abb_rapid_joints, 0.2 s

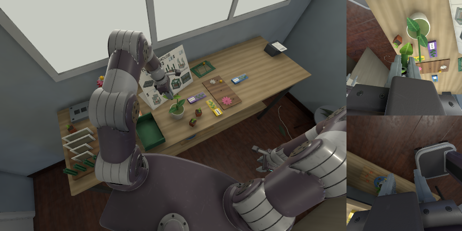R joints 37 50 30 104 0 -3 58, 305 -371 960, 0 0 -100, -100 8 0, 40. L joints 9 36 27 84 34 37 68, 502 178 1112, 8 -33 -94, 97 26 -1, 15. Torso joints 936. Base. Camera 8 17 1795, 48 14 -87, 28 -96 0
T_ROB_R: MoveAbsJ [36.7,49.8,29.7,103.7,0.4,-3.4,57.6], vmax, fine, tool0;
T_ROB_R: g_MoveTo 40.1;
T_ROB_L: MoveAbsJ [8.5,35.8,26.7,84.2,34.4,36.5,67.9], vmax, fine, tool0;
T_ROB_L: g_MoveTo 15.1;
Set_torso [936.2];
Set_base [0.0,0.0,0.0];

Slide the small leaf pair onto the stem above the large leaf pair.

T_ROB_R: MoveAbsJ [36.7,49.8,29.7,103.8,0.2,-3.4,57.8], vmax, fine, tool0;
T_ROB_L: MoveAbsJ [7.6,36.4,26.6,83.5,35.0,36.3,68.5], vmax, fine, tool0;
T_ROB_L: g_MoveTo 10.3;
Set_base [0.1,0.0,0.0];
